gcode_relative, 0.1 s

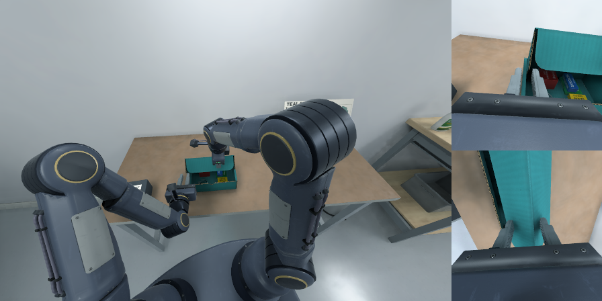R 468 -147 175, 25 -7 -97, 93 -26 26, 48. L 464 14 130, 94 -25 -24, -25 -97 2, 18. Base. Head -20 46. Camera 47 -28 699, 65 -24 -73, -34 -94 0

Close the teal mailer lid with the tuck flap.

T1 G91 G1 X-4.2 Y1.8 Z-4.4 A-0.8 B-2.4 C0.0 S46.0
T2 G91 G1 X7.6 Y17.9 Z10.3
